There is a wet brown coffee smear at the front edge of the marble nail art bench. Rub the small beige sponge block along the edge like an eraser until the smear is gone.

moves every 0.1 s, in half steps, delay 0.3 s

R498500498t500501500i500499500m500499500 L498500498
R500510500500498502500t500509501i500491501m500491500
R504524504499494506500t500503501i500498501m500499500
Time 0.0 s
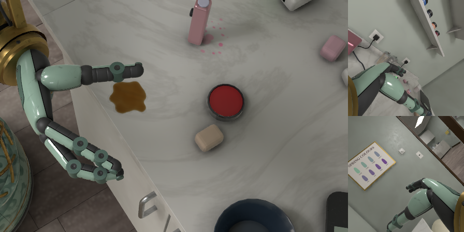C567 R498619301598492483483497402081t513490603i518589604m503590605e445576320 L476652404553495416416487448081t513510603i518411604m503411605e420605447

R509544509497486512500t500509502i500494501m500495500
R515564515498480520500t500505500i500495500m500495500
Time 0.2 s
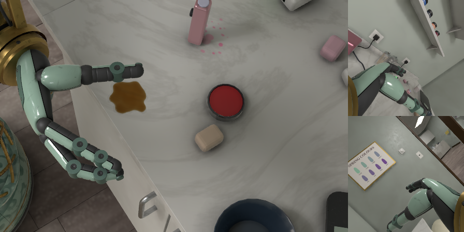C567 R498620301598493484483497401081t513492604i518586605m503587605e446576320 L476652404553495416416486448081t513510603i518411604m503411605e420606447

R520578518496478524500t500504500i500497500m500495500
R520582518496476524500t500501499m500496500
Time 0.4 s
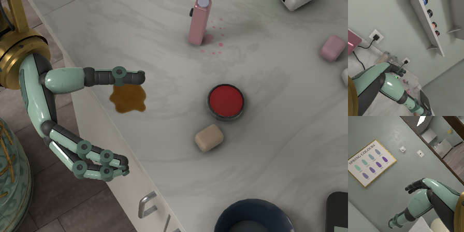C567 R500624302599497489489495401078t513495605i518585606m503586605e449579321 L476652404553495416416486448081t513510603i518411604m503411605e420606447

R520582518496476524500i500500499
R520582518496476524500t500503500i500499500
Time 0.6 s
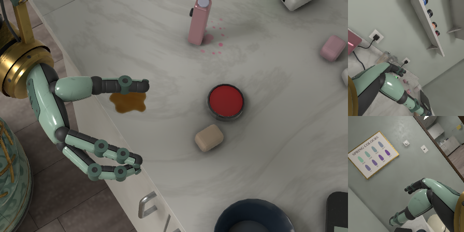C567 R502633305600506497497493400068t513500605i518579606m503581605e454583322 L476652404553495416416486448081t513510603i518411604m503411605e420606447

R520582518496476524500t500501500i500498500m500499500
R520582518496476524500
